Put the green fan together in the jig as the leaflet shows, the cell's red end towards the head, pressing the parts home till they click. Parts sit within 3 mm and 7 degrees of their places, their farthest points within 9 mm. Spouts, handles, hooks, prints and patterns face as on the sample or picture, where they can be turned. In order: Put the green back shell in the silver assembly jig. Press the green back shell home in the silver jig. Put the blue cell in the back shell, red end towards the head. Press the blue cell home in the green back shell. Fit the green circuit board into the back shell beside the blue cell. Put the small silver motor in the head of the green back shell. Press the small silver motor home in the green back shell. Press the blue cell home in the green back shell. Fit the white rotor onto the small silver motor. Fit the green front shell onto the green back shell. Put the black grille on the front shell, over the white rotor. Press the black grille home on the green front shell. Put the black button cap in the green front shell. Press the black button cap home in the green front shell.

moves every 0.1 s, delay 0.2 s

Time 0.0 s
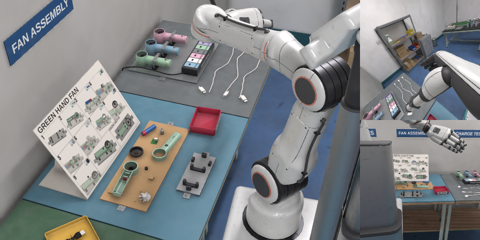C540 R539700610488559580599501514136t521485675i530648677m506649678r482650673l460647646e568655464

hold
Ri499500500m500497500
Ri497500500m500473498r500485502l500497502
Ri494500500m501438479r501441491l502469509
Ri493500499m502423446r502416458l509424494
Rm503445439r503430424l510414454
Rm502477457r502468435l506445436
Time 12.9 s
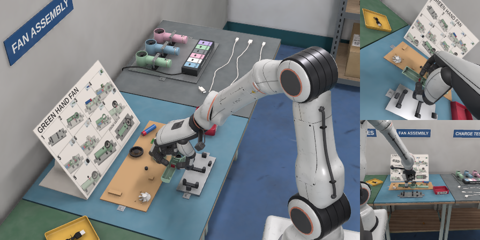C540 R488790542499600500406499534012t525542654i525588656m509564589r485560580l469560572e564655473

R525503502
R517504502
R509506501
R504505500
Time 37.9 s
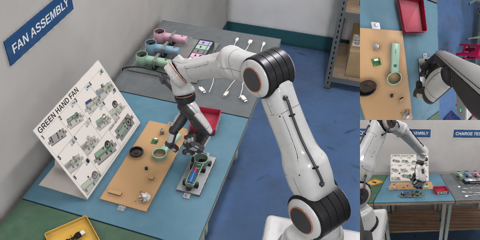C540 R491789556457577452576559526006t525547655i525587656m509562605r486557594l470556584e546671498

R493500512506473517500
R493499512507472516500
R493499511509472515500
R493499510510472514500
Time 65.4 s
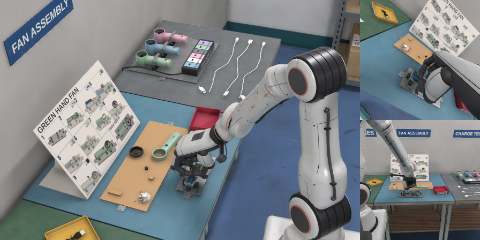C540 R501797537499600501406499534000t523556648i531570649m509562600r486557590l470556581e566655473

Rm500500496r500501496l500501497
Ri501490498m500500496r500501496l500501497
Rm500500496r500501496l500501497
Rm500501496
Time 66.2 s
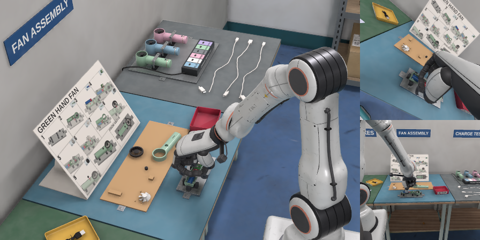C540 R501797536498600500406498534000t522555648i528571650m509563590r486559581l469559573e566655473

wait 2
Rt504510500i501494500m500501497r499501497l500501498
Rt504505502i500498502m500501496l500501497
Rt503501504i499502504r500501497l500501497
Rt503502504i499501504m500501499r500502498l500500499
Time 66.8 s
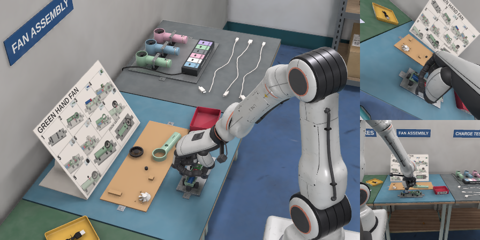C540 R501797537498600500406498534000t522555648i528571650m509564588r486561579l469560572e566655473

Rt504509500i501494500m500500503r500500502l501499502
Rt504514498i501490498m500499504l501499503
Rt504514498
hold
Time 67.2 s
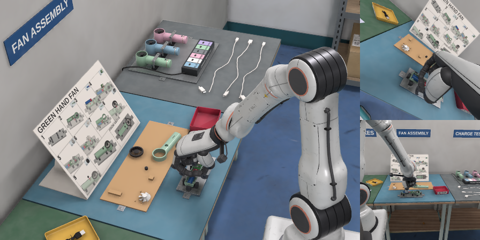C540 R501797537498600500406498534000t522555648i529571649m509565586r486562577l468560570e566655473

hold
hold
hold
hold
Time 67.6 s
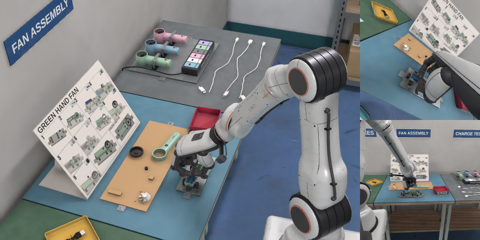C540 R501797537499600501406499534000t523556648i530571649m509564589r486562579l468560572e566655473

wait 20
R502512498
R503506498t503510499i499493500m500499503r500499502l501499502
R503501499t502501503i498502503m499499508r500497508l501498503
R503496499t502494505i497509505m500496512r500498508l501497510
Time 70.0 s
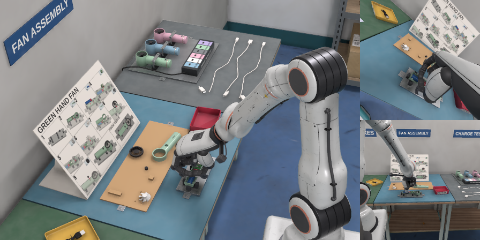C540 R501797537499600501406499534000t523557649i530571651m509564589r486562579l468560572e566655472

R500491500t502489504i497517505m500499508r500497510l501497510
R495487498t501490503i497514503m500500504r500498507
R485487493m500500503r500498505l501499503
R474491488t500498500m500500503r500500503l501500502
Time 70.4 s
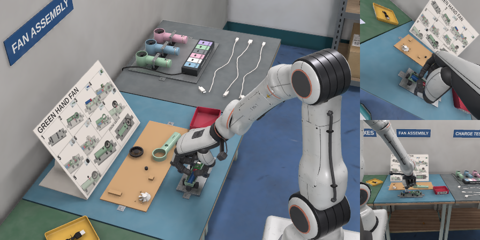C540 R501794536500600501406500534002t524549654i526584656m509561600r486558590l469556582e568654470

R463496484m500500503
R457500481500501500500m499501503
R455500480
R456500479
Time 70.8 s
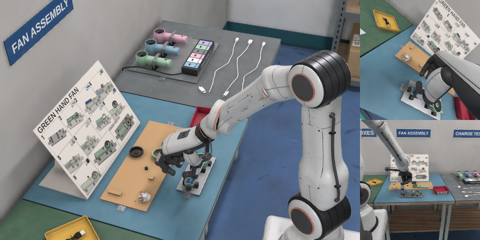C540 R488791531501600501406501534008t524545654i525588656m509561604r486557594l470556585e567654467

R460499482
R466499484
R474498488
R481498491
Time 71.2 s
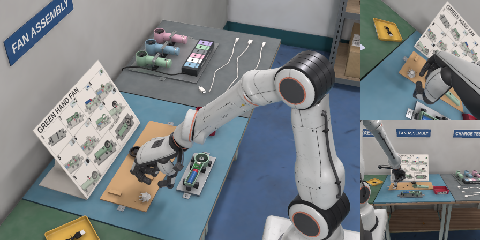C540 R470791522501600501406501535008t524545654i525589657m509561605r486557594l470556585e560655468

R490498496
R495498498
R499498500
hold
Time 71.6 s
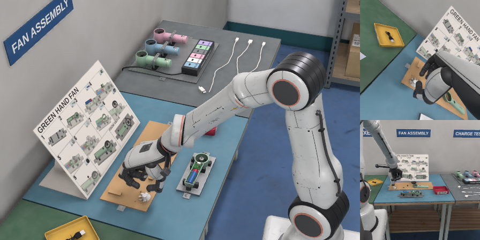C540 R463791519501600501406501534008t524545654i525589657m509561605r486557594l470556585e556656469

hold
R501505500500500501500
R501511500500501501500
R501514500500501501500
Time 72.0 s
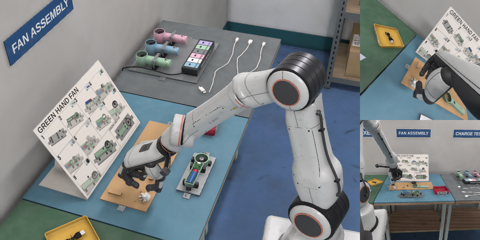C540 R463791519500600500406500534008t524545654i525589657m509561605r486557594l470556585e556656468

R501513500
R501510500
R501506500
R501503500
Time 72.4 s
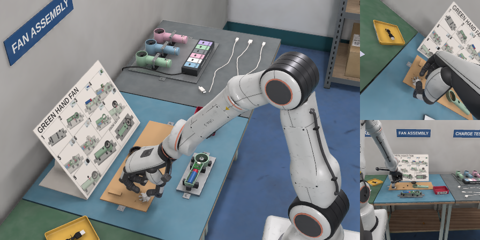C540 R463797519499600500406499535008t524545654i525589657m509561605r486557594l470556585e553657471

hold
hold
Rt500503500i500497500
Rt500505500i501495500
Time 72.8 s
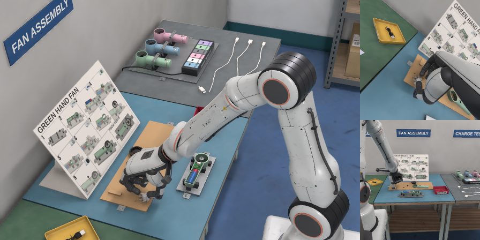C540 R463799519499600500406499535008t524545654i525589657m509561605r486557594l470556585e552658472

hold
Rt500503500i501495500
Rt500502500i500495500
Rt500502500i500495500
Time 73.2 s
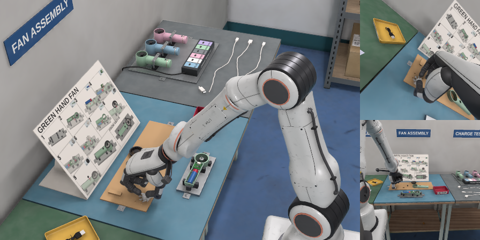C540 R463799519499600500406499535002t524550654i526585657m508561605r486557594l470556585e552658472

Rt500503500i500495500
Rt500503500i501494500
Rt500500499i500498498r500500499l500500499
Rt501503498i501496497m500500498r500500497l500500497
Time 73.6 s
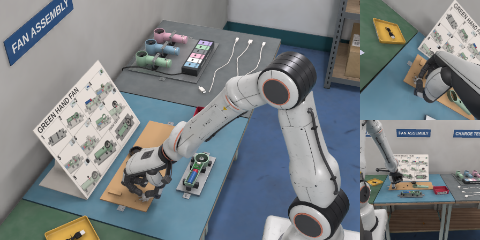C540 R463798519499600500406499535000t524551655i526581658m508561605r486557594l470556585e552658472

Rt501505497i501494496m500500495r500500496l501500496
Rt501506497i501495497r500500496l501501496
Rt501507497i501494497m500500495r500500496l501501496
Rm500500496r500500496l501501496
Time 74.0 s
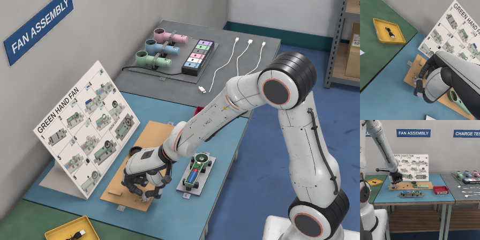C540 R463798519499600500406499535000t524551655i526580657m509562602r486557591l470556582e552658472

Rm500500496r500501496
Rm500500496r500501496l500501497
Rm500500496r500501496l500501497
R500498500m500500496r500501496l500501497
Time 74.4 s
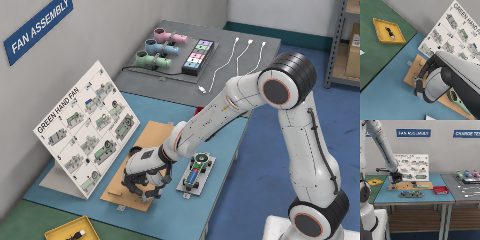C540 R463798519499600500406499535000t524551655i526580657m509562597r486558586l470557577e552658472

R500493499m500500496r499501497l500501497
R501487500
R503480502m500502497r499502498l500501498
R506477504500502500500
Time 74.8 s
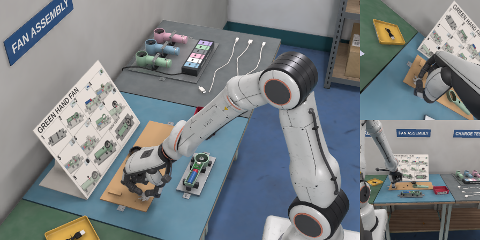C540 R463797519499600500406499535000t524551655i526580657m509562591r486559581l469559573e552658471

R516479512500505500500
R527487521500508500500
R536493528499511500500
R540498531499513499500
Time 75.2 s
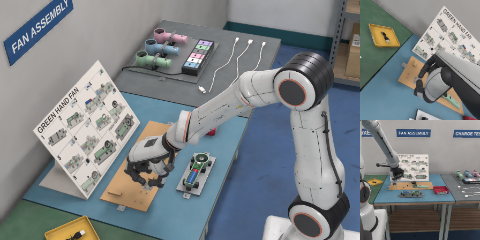C540 R468788523499600501408498540000t524551655i526580657m509564589r485560580l469559572e559655467

R542501533500515499500
R542502534501516499500
R542502533500514499500
R540502531500512499500
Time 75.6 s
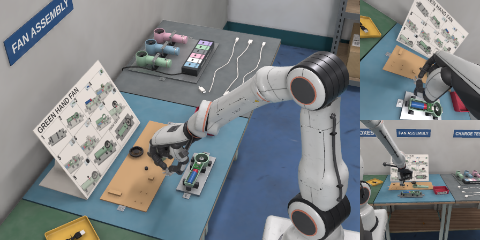C540 R484786537498600500418498558000t524551655i526580657m509564589r485560580l469559572e566654465

R538502529501510499500
R533502525501506498500
R528502521501503498500
R521503517
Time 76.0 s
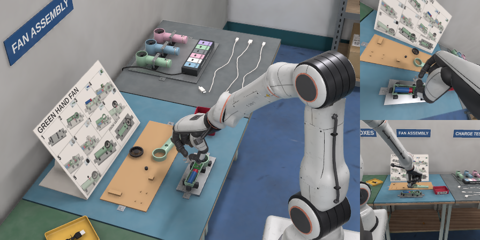C540 R501786550498600500429499571000t524551655i526580657m509564589r485560580l469559572e569653466

R515505512
R509506506
R504504502
R501502501
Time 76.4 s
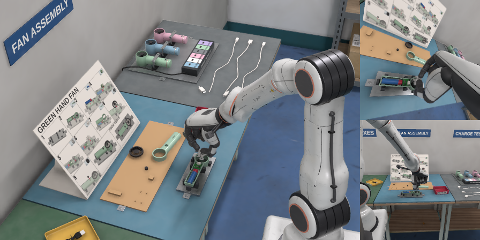C540 R509788557499600500430499572000t524551655i526580657m509564589r485560580l469559572e570654469

R501500500
hold
hold
hold
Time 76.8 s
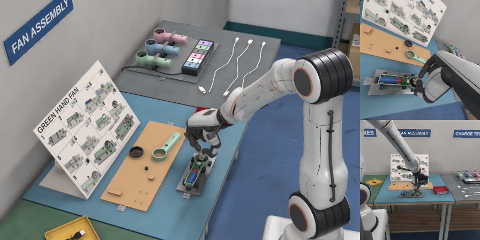C540 R510789557499600500430499572000t524551655i526580657m509564589r485560580l469559572e569654470

hold
R499502499499500498500
R498503499499500497500
R498503499
R500503500
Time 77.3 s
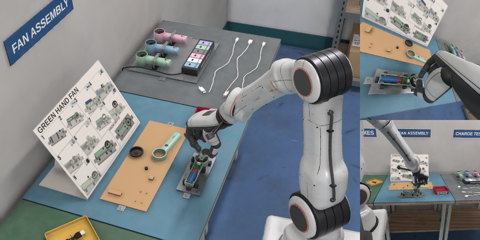C540 R510789557501600500430501572000t524551655i526580657m509564589r485560580l469559572e569654470

R501503500
R501503500
hold
hold
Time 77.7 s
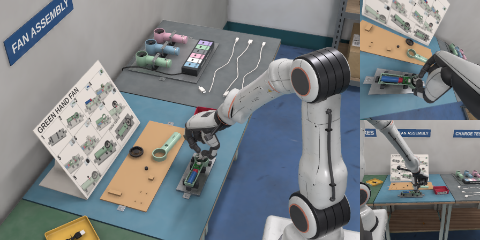C540 R510791557502600499430502572000t525551655i526580657m509564589r485560580l469559572e568654471

hold
R500502499t502512495i502490495m500500502r500500501l501499501
R500506499t503518491i503484491l501499502
R500507499t503520489i504481489m500500501r500501500l500500501
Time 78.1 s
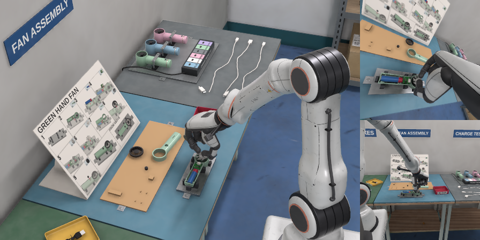C540 R510791557502600500430502572000t525551655i526580657m509564589r485560580l469559572e568654471

R499507499t503521489i503481489m500500499
R499510499l500501499
R499512498t503521490i504481489r500501499
R499514498
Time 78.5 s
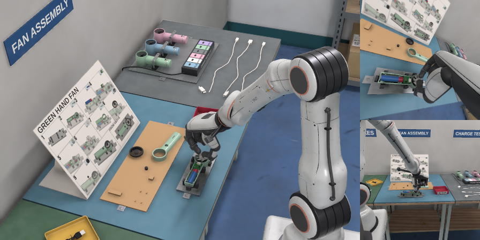C540 R510793557502600500430501572000t524550654i526579656m509564590r486561580l469559573e567655473

R499517497
R498518497
R498519497
R499519496
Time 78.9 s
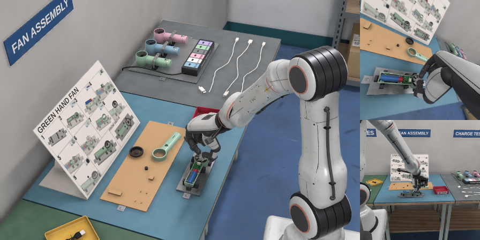C540 R510794558501600501430500572001t524549653i526579654m509564590r486561580l468560572e567655474

R499518496
hold
hold
R499512496t502512497i502491497
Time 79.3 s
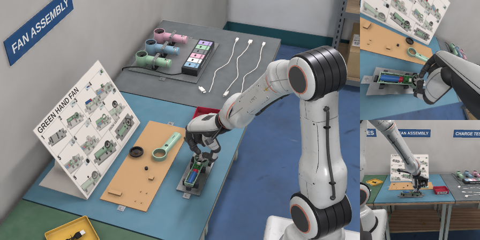C540 R510794558501600501430500572002t524548651i527579653m509564590r486561580l468560572e567655475

R499506497t500500501i500499500
R499500497t500499500i499500500
R499494497i500499500
R497490499t500498500i500501500
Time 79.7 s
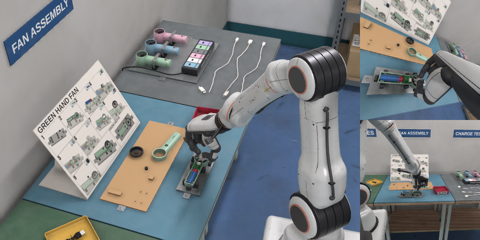C540 R510794558502600500430501572002t524548651i527579653m509564590r486561580l468560572e567655474

R495488503t500498500
R488490510500498500500t500491501i498511501m500500503r500499502l500499502
R480493516500495500500t500489502i498515502m500500506r500497508l501497507
R472498521500492500500t500492502i498514502m500499508r500498506l501498505
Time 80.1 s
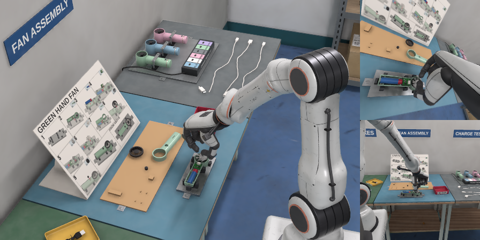C540 R508790558502600500430502571004t523546652i526580653m509564590r486561580l468560572e568655472

R468499524501490501500t500497502m500500509r500496506l501498507
R467500525501489502500i499503501m500500508r500497505l501499506
R467501524501489503500m500499507r500498505
R470504521500491503500
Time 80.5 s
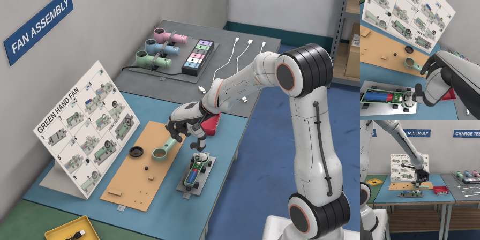C540 R496789568502600500421502562021t523537654i524596656m509563600r486557588l469556580e562658481

R475506518501493502500r500501502l501500501
R481507514501496502500r500501502
R487507509501498502500
R493505505
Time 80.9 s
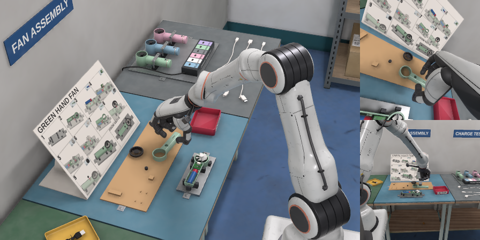C540 R484792576501600500414501551021t523537655i524597656m509562605r486556592l470556584e555664492

hold
hold
hold
R501499499500500500500
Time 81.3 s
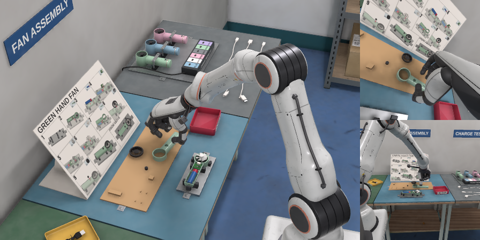C540 R481794579500600500414499550021t523537655i524597656m509562605r486557593l470556584e553667496

hold
hold
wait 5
R501505499
R501511499
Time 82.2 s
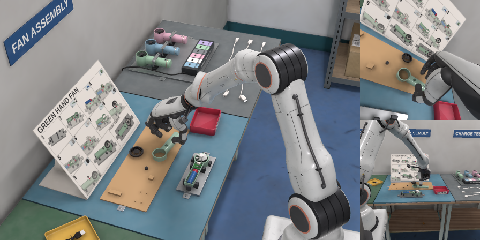C540 R481794578500600501414499550021t523537655i524597656m509562605r486557593l470556584e553667495

R501514499
R501513499
R501510499
R500506499
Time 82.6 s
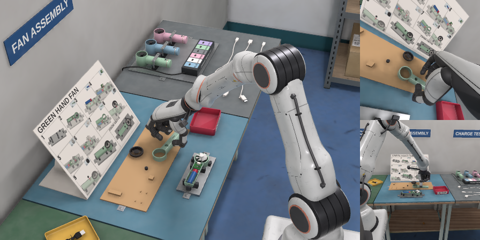C540 R481798578500600500414500550021t523537655i524597656m509562605r486557593l470556584e552668497

R500502499
hold
hold
Rt501503500i501497500
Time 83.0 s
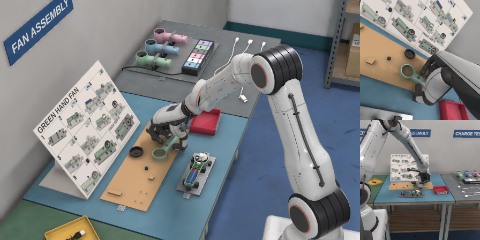C540 R481801578500600500414499550021t523537655i524597656m509562605r486557593l470556584e551669499

Rt501505500i501495500
hold
Ri500495500
Ri500495500
Rt500501500i500495500
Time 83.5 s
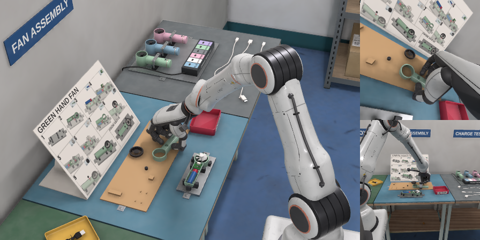C540 R481801578500600500414499550015t524541655i525592656m509562605r486557593l470556584e551669499

Rt500502500i501495500
Rt500503500i501495500
Rt500499500i500499500
Rt500503498i500497498m500500499r500500499l500500499
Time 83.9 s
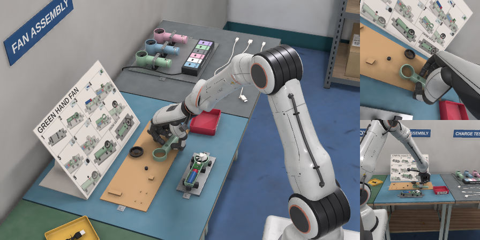C540 R481801578500600501414499550011t524542655i525588657m509562605r486557593l470556584e551669499

Rt501507497i501494496m500500495r500500496l500500496
Rt501509497i501492496l501500496
Rt501509497m500500495r500500496l501501496
Rt501510496i502490496m500500496r500500496l501501496
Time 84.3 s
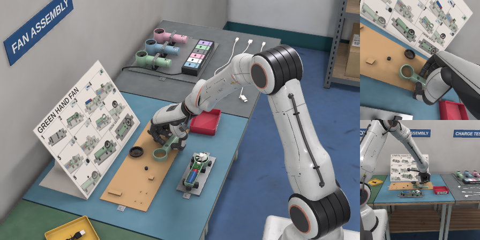C540 R481801578500600500414499550011t524542655i525587657m509562603r486557592l470556583e551669499

Rm500500496r500501496
Rm500500496r500501496l500501497
Rm500500496r500501496l500501497
Ri501491496m500500496r499501496l500501497
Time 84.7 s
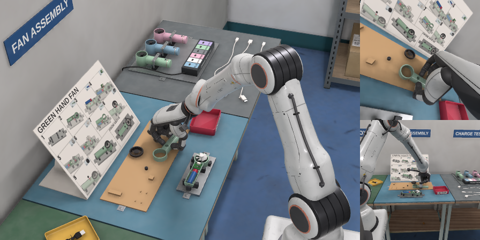C540 R481801578500600500414499550011t525542655i526587657m509562597r486557586l470557578e551669499

R501494499501500500500m500500496r499501497l500501497
R501487499501500501500
R501478499500502503500m500501497r500502498l500501498
R502473499498506504500
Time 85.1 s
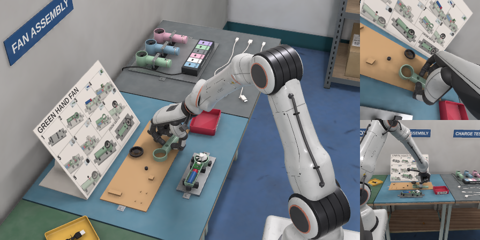C540 R481801578500600501414499550011t525542655i525587657m509562592r486558582l469558574e551669498

R505474496490512506500
R509480494481518507500m500501500r499502499
R511488493476521507500
R511494492475521505500
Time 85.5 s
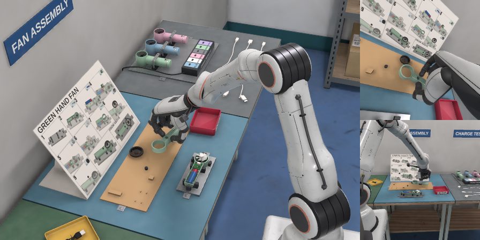C540 R481790577493600496419497558011t525542655i525587657m509563589r486560580l469559572e555665494

R510499492475521502500
R509500493475521500500
R509501493476521499500
R509502493477522497500
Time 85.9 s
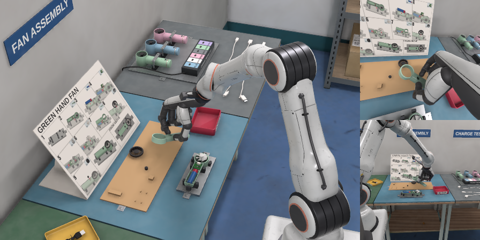C540 R485787573479591465441517579011t525542655i525587657m509564589r485561579l469559572e558665495

R508502493478522495500
R507501493478523493500
R508501492479523491500
R508501492480523490500
